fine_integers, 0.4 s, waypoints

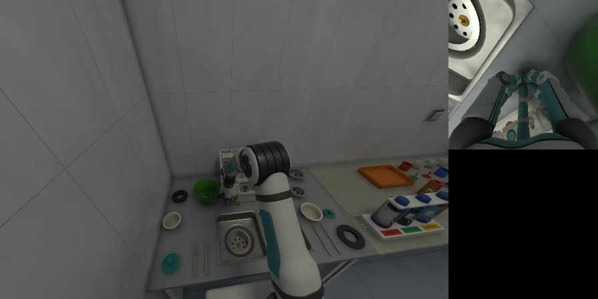R 592 79 867, 0 0 -100, 98 -20 0, 10, tips 0 -11 147, 13 -4 147, 8 12 146, -8 11 147, -14 -5 147. Base. Camera 30 176 1648, 81 -10 -57, -13 -99 0
59181,7884,86651,-24312,-19894,12,1041,0,-1141,14691,1285,-367,14701,844,1159,14646,-835,1106,14698,-1435,-459,14653,0,0,0

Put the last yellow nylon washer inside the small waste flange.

59199,7875,87004,-24278,-19904,3,0,0,-1058,14659,962,-295,14547,612,806,14488,-466,697,14518,-992,-329,14512,4,-5,-5
